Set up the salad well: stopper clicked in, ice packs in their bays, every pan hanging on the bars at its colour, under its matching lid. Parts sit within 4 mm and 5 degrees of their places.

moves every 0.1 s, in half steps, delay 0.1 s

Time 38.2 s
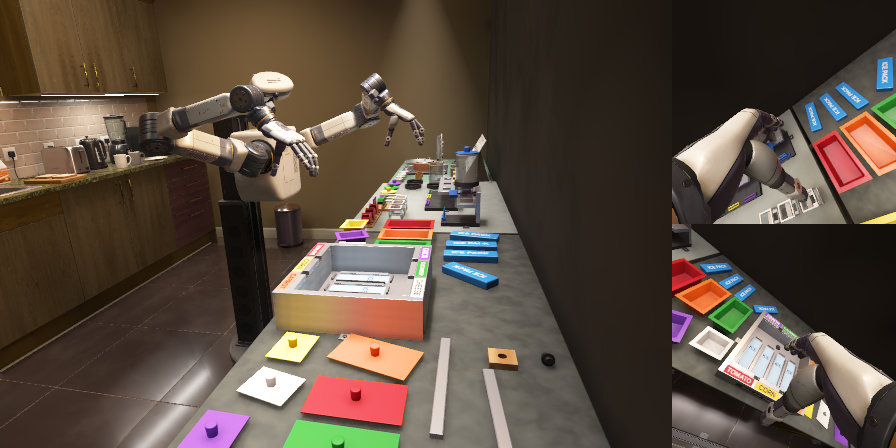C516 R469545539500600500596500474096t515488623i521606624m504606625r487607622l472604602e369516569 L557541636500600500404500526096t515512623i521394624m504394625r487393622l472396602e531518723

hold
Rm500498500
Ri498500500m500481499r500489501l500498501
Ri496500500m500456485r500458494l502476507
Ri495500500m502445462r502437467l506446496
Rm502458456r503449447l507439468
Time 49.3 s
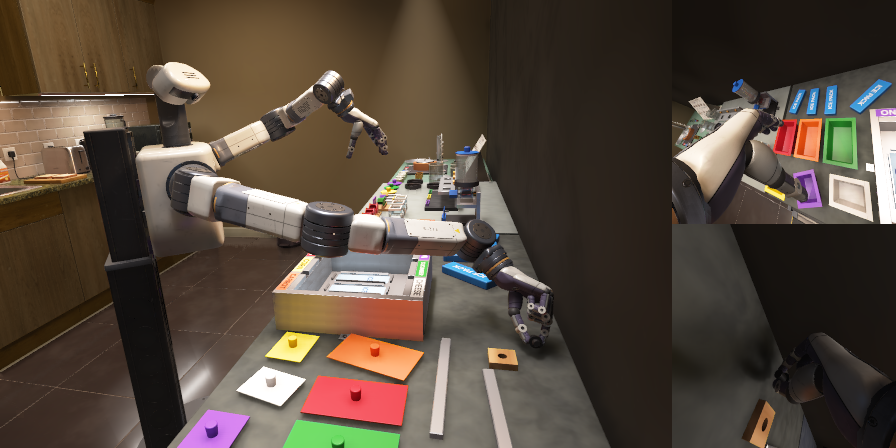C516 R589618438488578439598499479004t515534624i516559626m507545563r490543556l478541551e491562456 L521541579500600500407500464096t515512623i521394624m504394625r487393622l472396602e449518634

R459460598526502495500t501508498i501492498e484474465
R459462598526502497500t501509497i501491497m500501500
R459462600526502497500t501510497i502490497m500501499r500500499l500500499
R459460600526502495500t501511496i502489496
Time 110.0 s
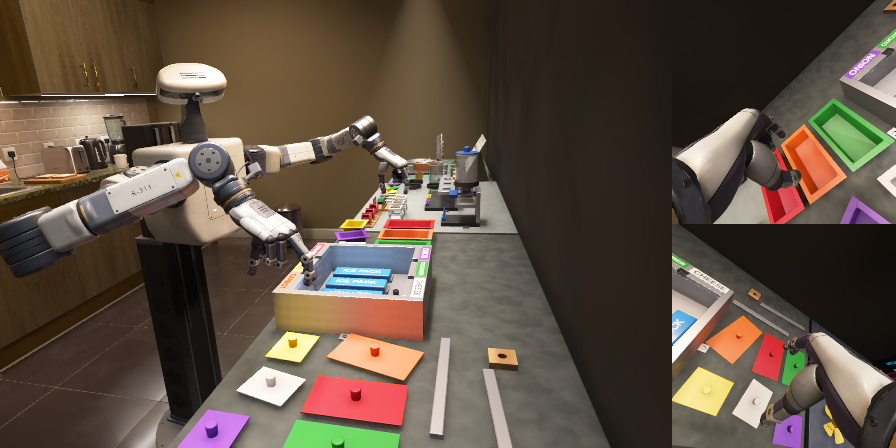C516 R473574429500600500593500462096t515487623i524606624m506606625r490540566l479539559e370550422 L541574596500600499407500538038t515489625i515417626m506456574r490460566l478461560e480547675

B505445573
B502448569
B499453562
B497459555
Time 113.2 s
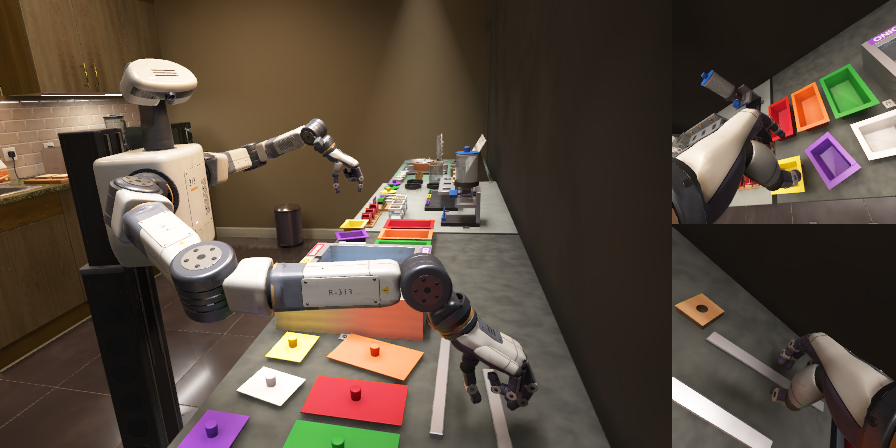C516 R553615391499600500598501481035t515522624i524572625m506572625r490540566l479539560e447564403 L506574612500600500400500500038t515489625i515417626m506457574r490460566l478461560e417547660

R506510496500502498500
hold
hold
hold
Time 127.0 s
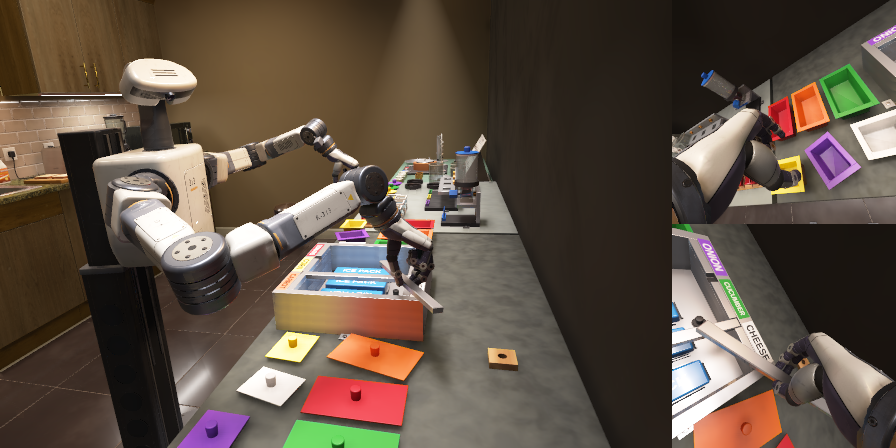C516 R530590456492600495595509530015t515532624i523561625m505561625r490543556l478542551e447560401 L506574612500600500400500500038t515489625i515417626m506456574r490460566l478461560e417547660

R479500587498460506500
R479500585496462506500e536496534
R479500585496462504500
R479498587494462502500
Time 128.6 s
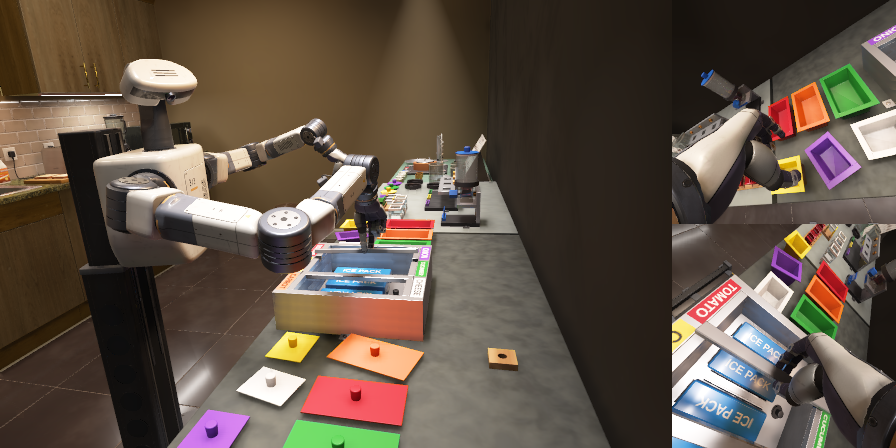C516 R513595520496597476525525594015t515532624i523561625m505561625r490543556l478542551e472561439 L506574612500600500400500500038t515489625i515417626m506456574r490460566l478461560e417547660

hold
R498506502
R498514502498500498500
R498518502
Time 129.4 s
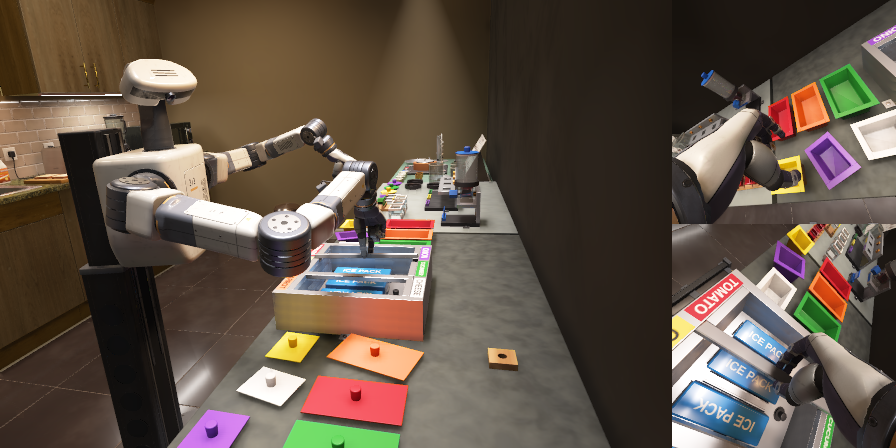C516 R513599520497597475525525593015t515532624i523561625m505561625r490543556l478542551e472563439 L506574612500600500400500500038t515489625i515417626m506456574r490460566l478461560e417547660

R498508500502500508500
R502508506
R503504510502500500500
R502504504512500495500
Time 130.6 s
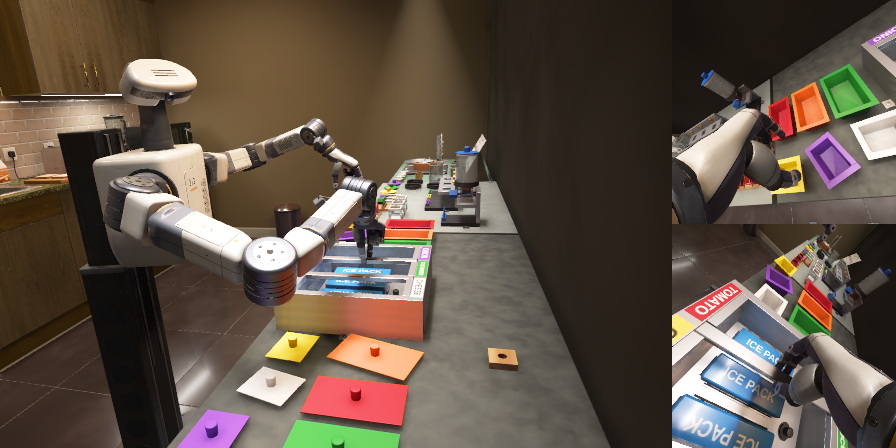C516 R512602520500600499525501597015t514531624i523560625m505560625r490543556l478542551e466572430 L506574612500600500400500500038t515489625i515417626m506456574r490460566l478461560e416547660

R500498500t499500500i500499500m500499500
Rt500498500i500502500m500502500
Rt500496500i499504500m500504500
Rt500495500i500507500m500508500r500499502l500499501
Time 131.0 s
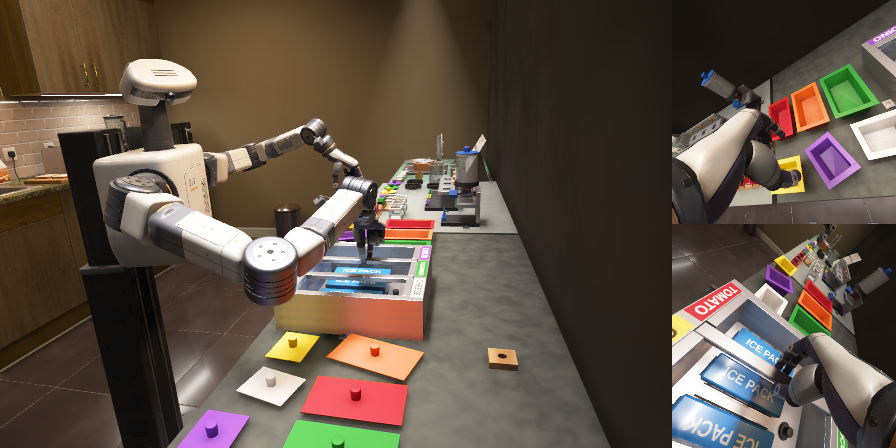C516 R512602520500600499525501597019t514528625i523562625m505562625r490543556l478542551e466572430 L506574612500600500400500500038t515489625i515417626m506456574r490460566l478461560e417547660

Rt501495500i500506500r500496504l501498505
Rt501498500i501504500m501504500r500499505l500498503
R500496498r500499503l501498506
R499478490500504500500r500501504
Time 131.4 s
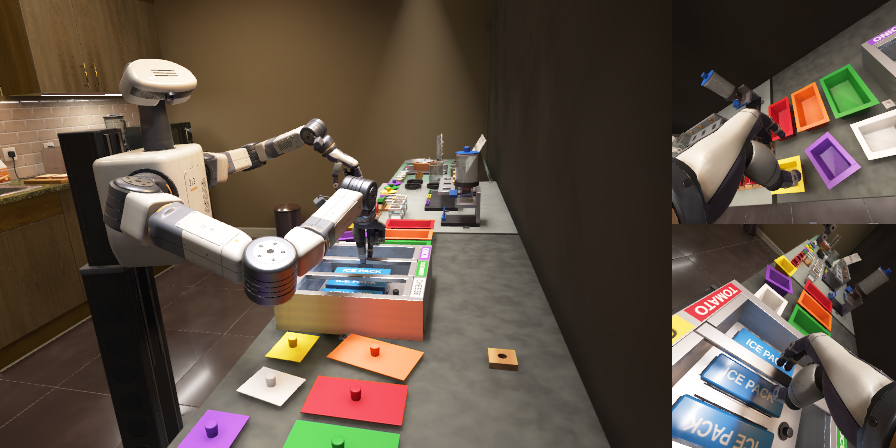C516 R512602520500600499525501597030t515524624i523569625m506569625r490541560l478540554e466572430 L506574612500600500400500500038t515489625i515417626m506456574r490460566l478461560e417547660

R499462476500510500500l501499504
R495462448500522500500r500501503
R494470426500532500500r500500502
R493476414502536500500l500500501e456482426
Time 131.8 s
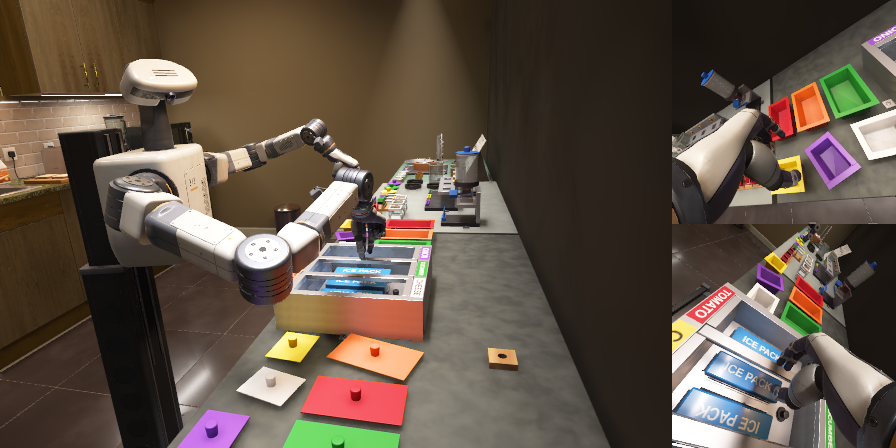C516 R512595513500600499536501593030t515524624i524569625m506569625r490541564l479539559e464570426 L506574612500600499400500500038t515489625i515417626m506456574r490460566l478461560e417547660

R491478412502536500500r500499501
R491476412500538500500r500499501
R491478414500538500500
R493476414500536500500
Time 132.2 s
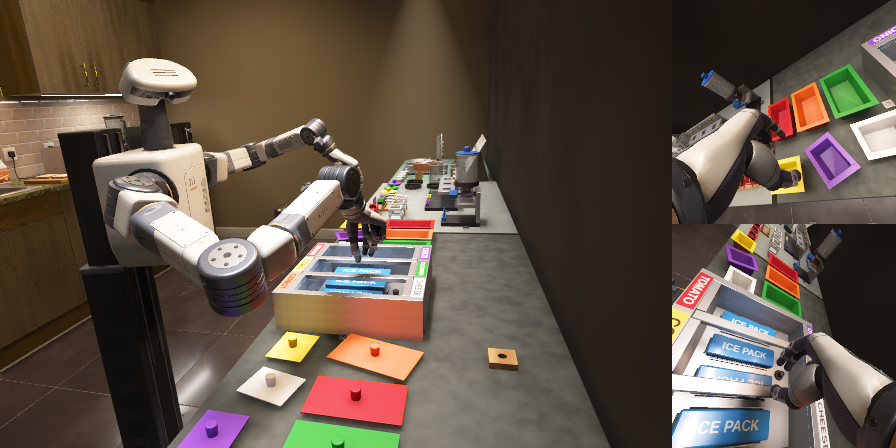C516 R510590494500600500560500580030t515524624i524569625m506569625r490540565l479539560e455566411 L506574612500600500400500500038t515489625i515417626m506456574r490460566l478461560e416547660

R493478414500536502500
R493478412498536502500
R493476414498536500500
R493476414500536500500
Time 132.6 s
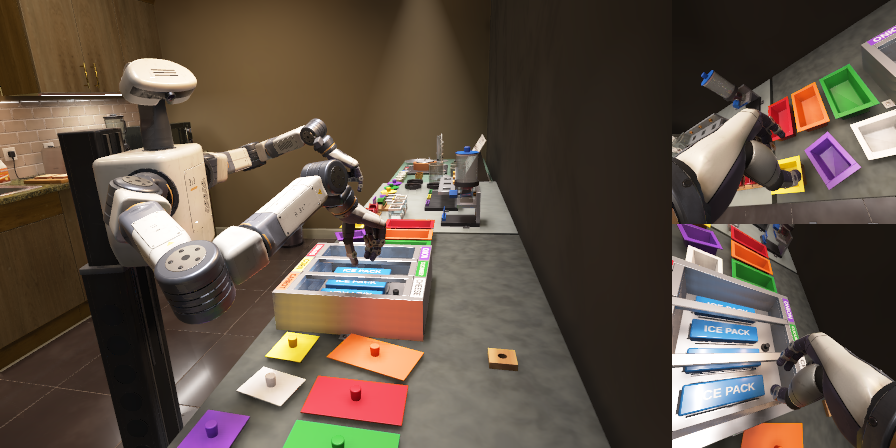C516 R509586478500600500577500564030t515524624i524569625m506569625r490540566l479539560e444562400 L506574612500600500400500500038t515489625i515417626m506457574r490460566l478461560e416547660

R493478414500536500500
R491478414500538500500
R491476414500538500500
R493478414500536500500
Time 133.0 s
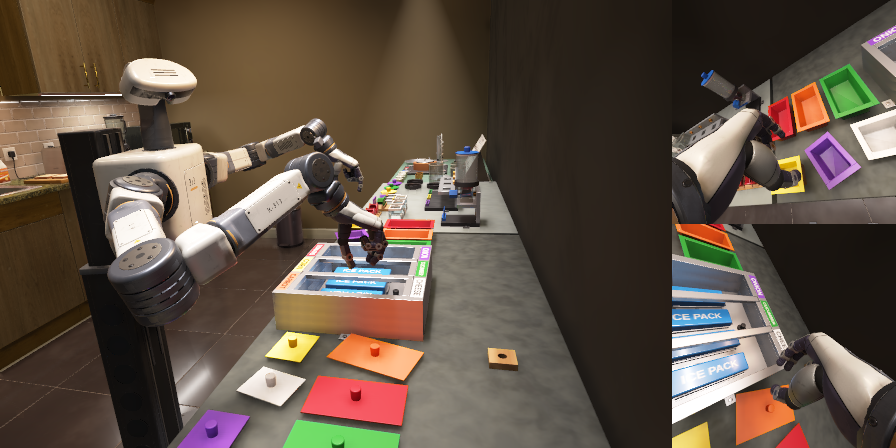C516 R507580458500600500593500538030t515524624i524569625m506569625r490540566l479539560e432558391 L506574612500600500400500500038t515489625i515417626m506456574r490460566l478461560e416547660

R493478414498536500500
R493476414498536500500e453474479
R494478418500534500500
R494482434500528500500
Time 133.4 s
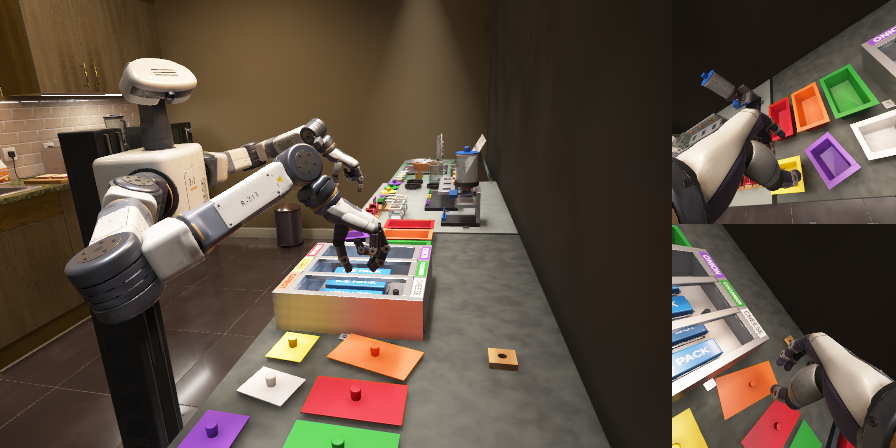C516 R506576442500600500599500515030t515524624i524569625m506569625r490540566l479539560e422554386 L506574612500600500400500500038t515489625i515417626m506456574r490460566l478461560e416547660

R496488456500520500500
R499494478
hold
R500500500
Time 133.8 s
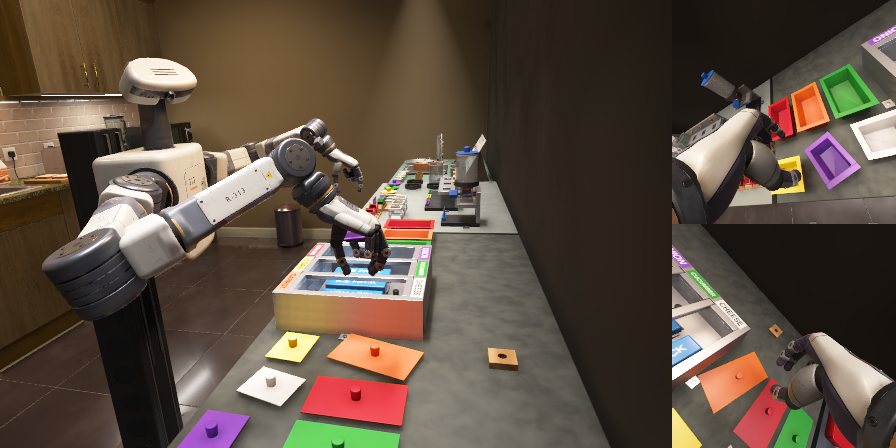C516 R505574432500600500600500500030t515524624i524569625m506569625r490540566l479539560e417551384 L506574612500600500400500500038t515489625i515417626m506456574r490460566l478461560e416547660

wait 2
Lt500501500i500498500m500500501
Lt500506501i501492501m499499514r500500503l501501501
Lt500514500i503485500m498485536r500500526l501502516
Lt500519499i505484499m498453547r498475551l499488540
Lt500517498i505485498m499441536r496445551l494456546
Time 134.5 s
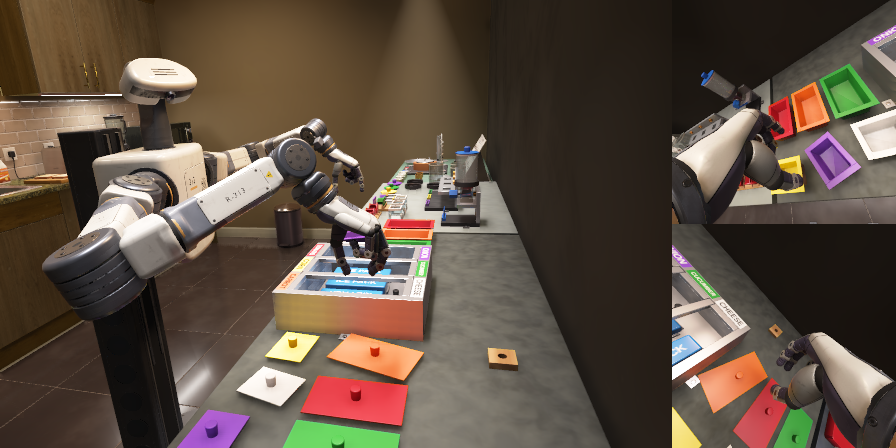C516 R505574432500600500600500500030t515524624i524569625m506569625r490540566l479539560e417551384 L506574612500600500400500500056t515499625i517406626m505451600r490462582l479464570e416547660

Lm500453515r497435528l492435525
Lm500479501r500455505l494451504
Lm500492499r501483498l499476494
Lr501494499l501493497
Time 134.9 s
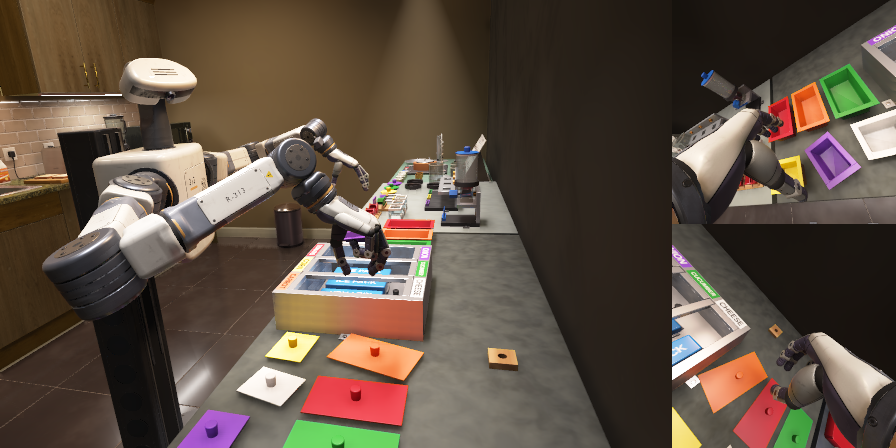C516 R505574432500600500600500500030t515524624i524569625m506569625r490540566l479539560e417551384 L506574612500600500400500500096t515512623i521394624m504396626r487396622l472402606e416547660

Lm500498500l500495498 B500503497
Ll500497498 B503512485
B507525468
B509538452
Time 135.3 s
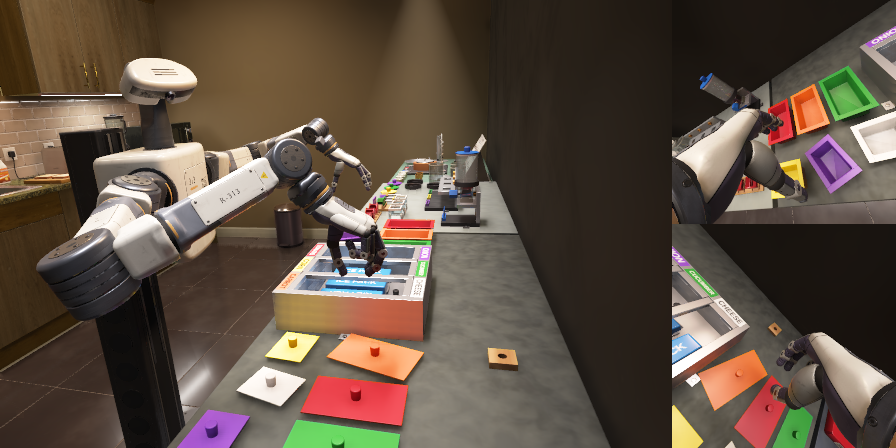C516 R503574430501600501600499497030t515524624i524569625m506569625r490540566l479539560e415551386 L509573611501600500400501503096t515512623i521394624m504394625r488393622l473398604e419547662

B510547442
B509549440
B506543447
B502532460
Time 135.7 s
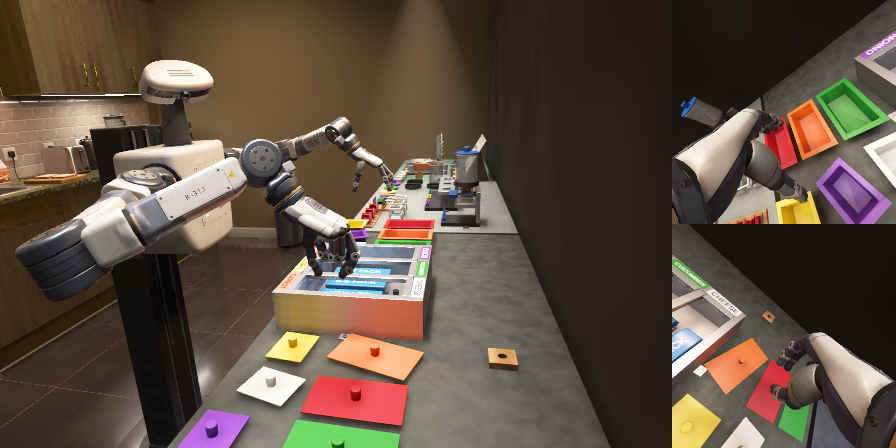C516 R491573431500600500598500480030t515524624i524569625m506569625r490540566l479539560e397551400 L528574608500600499402500520096t515512623i521394624m504394625r488393622l473399604e446547671

B500517478
hold
hold
hold
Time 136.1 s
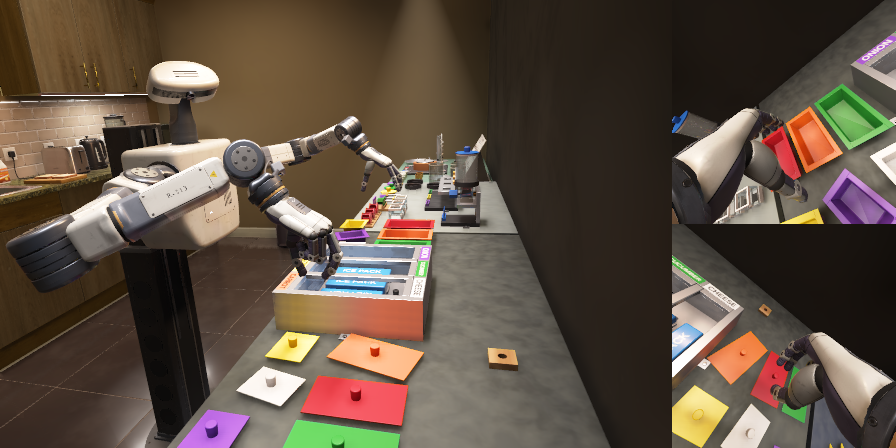C516 R485573431500600500597500475030t515524624i524569625m506569625r490540566l479539560e388551408 L532574605500600499403500526096t515512623i521394624m504394625r488393622l473399604e459547675

hold
hold
hold
hold
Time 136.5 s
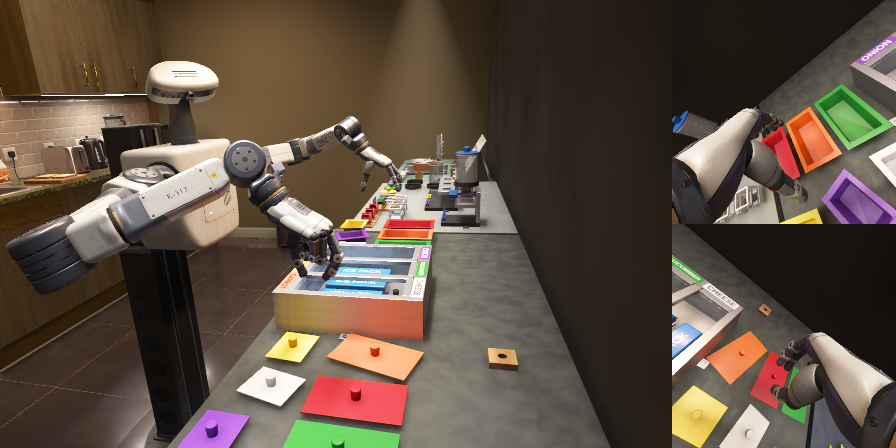C516 R486573431500600500597500475030t515524624i524569625m506569625r490540566l479539560e388551408 L532574605500600500403500526096t515512623i521394624m504394625r488393622l473399604e458547674

hold
hold
hold
hold
hold
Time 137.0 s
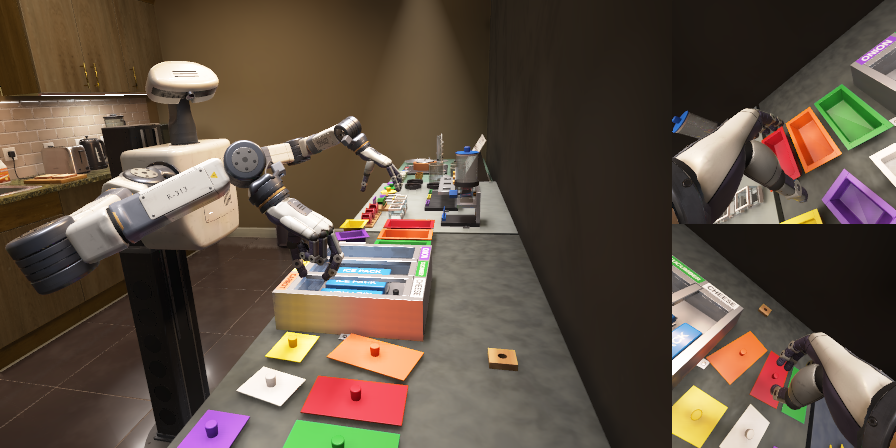C516 R486574431500600500597500475030t515524624i524569625m506569625r490540566l479539560e388551408 L532574605500600500403500526096t515512623i521394624m504394625r488393622l473399604e458547675

L514510493502502504500t500491502i500506502m500505500r500505500l499505503
L529520488502502508500t500483502i500516502m500512500r500512500l500511505
L553538479505504514500i500515501m500512500r500512500l500511505
L569550472505504518500t500489500i500510499m500512500r500511500l500511502
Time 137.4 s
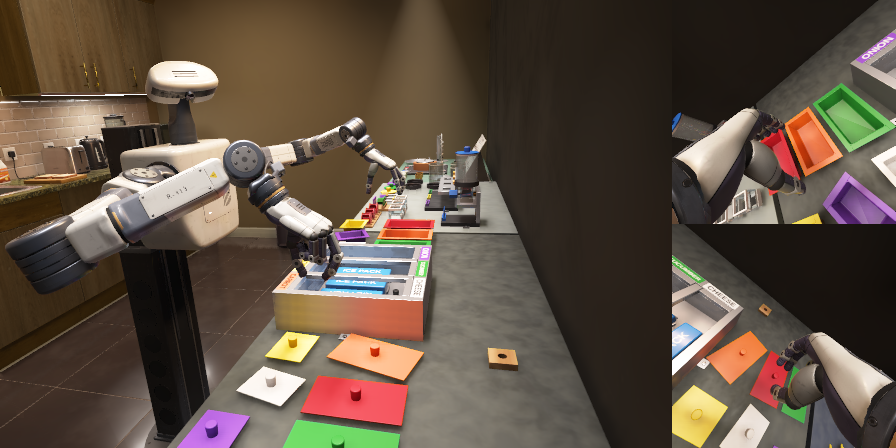C516 R486573431500600500597500475030t515524624i524569625m506569625r490540566l479539560e388551408 L536576603496600501404496527082t515501625i521406627m504402625r488401622l473407608e461547673

L576556468507506520500t500491499i500507499m500512500r500512500l500512501
L578554468507506518500t500490500i500511500m500512500r500512500l500511500
L578554468507506518500t500489500i500512500m500512500r500512500l500504500
L576554468507506520500t500490500i500511500m500512500r500512500l500504500
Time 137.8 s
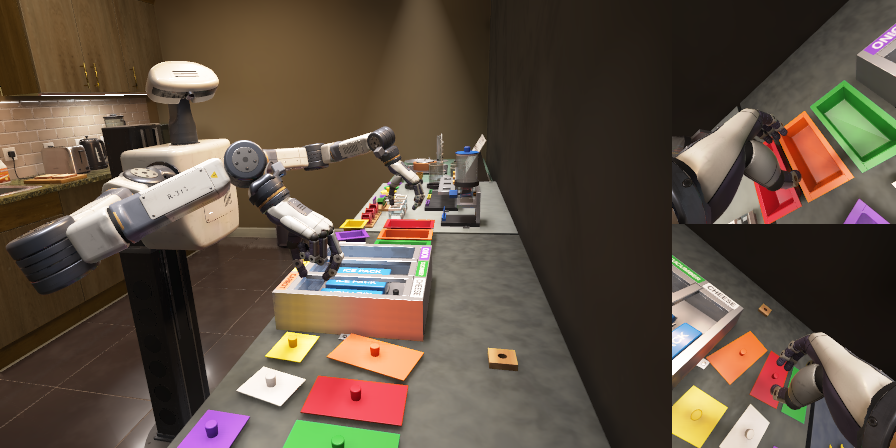C516 R486574431500600500597500475030t515524624i524569625m506569625r490540566l479539560e388551408 L552588597482598506407481531056t515488625i521418626m504417625r488416622l473421609e477551660

L578556466507506520500t500496500i500501500m500501500r500506500l500500499e567506402
L576556468507506518500i500503500m500504500r500504500l500502500
L557550477507504512500t500499500r500502500l500501500
L535546484504502508500t501490498i500507499m500505499
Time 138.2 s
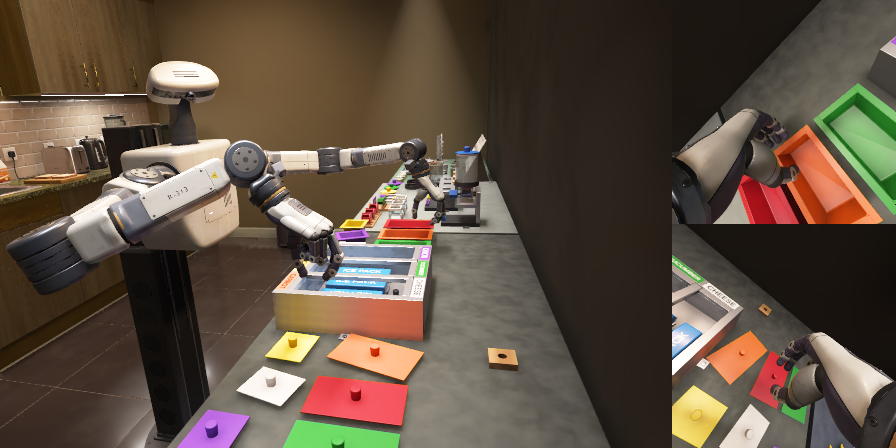C516 R486574431500600500597500475030t515524624i524569625m506569625r490540566l479539560e388551408 L567600591468594511412466533044t515482625i521424626m504424626r488425622l473423609e490553640

L516528495t500495499i500502499m500501499
L506510500t501489498i500506499m500503499
Lt500504501i500498501m500500501
Li500498501m500500501
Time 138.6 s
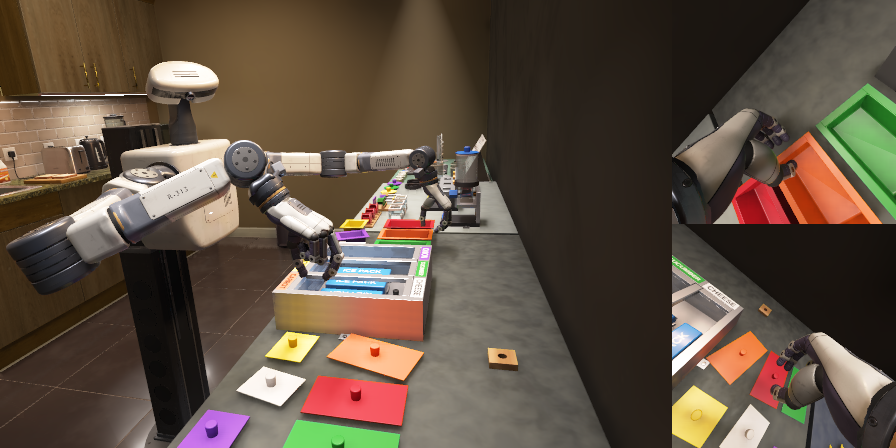C516 R486574431500600500597500475030t515524624i524569625m506569625r490540566l479539560e388551408 L570604590466593513413464533030t516473623i521430625m504427625r488426622l473424609e494555632

L500500500
L500516500t500496500i500505500m500505500r500505500l500505500
L502544500t500495500
L502562500i500506500m500506500r500505500l500505500
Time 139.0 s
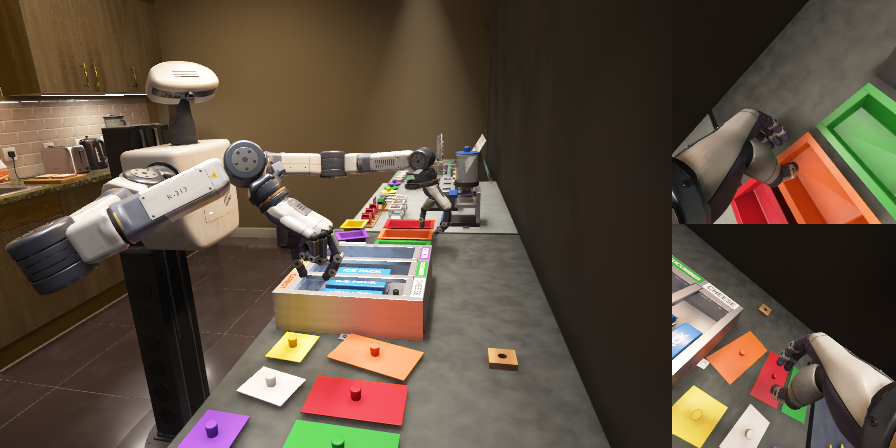C516 R486574431500600500597500475030t515524624i524569625m506569625r490540566l479539560e388551408 L570607590466593513413464533032t515477624i521430626m504429626r488429622l473426609e494556632

L500564502t499496500i500506500m500506500r500505500l500505500
L496544502500502498500t499496500i500505500m500505500r500505500l500505500
L492522500t500496500i500506500m500506500r500505500l500505500
L492506500t500496500i500506500m500506500r500505500l500505500
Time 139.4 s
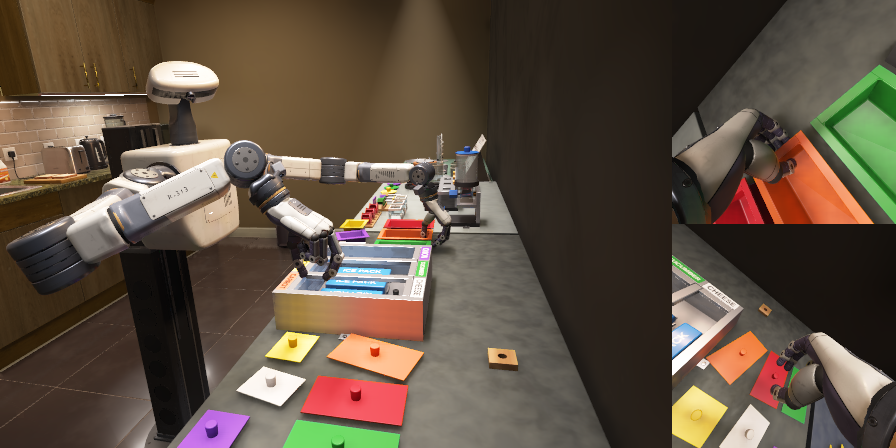C516 R486574431500600500597500475030t515524624i524569625m506569625r490540566l479539560e388551408 L570617590467593513413464534021t515472624i521436626m504436626r488434622l472432609e493561631

L494502502t500496500i500506500m500506500r500505500l500505500
Lt500496500i500506500m500506500r500505500l500505500
Lt500496500i500506500m500506500r500506500l500505500
Lt500495500i500506500m500506500r500505500l500505500
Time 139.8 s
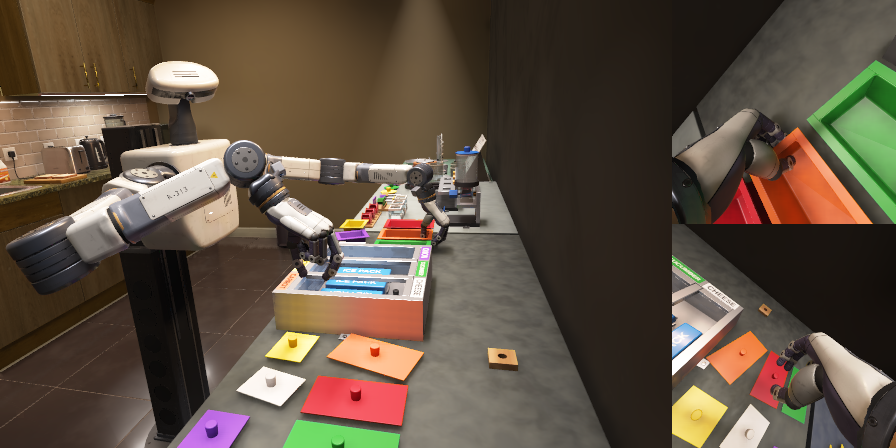C516 R486574431500600500597500475030t515524624i524569625m506569625r490540566l479539560e388551408 L569618590467594513413465534008t515467624i521444626m504444626r488441622l472439609e492562633

Lt500495500i500505499m500505499r500506500l500506500
Lt500495500i500503499r500505500l500506500
Lt500495498i500505498r500508500l501508500
Lt501486495i499509497m500503498
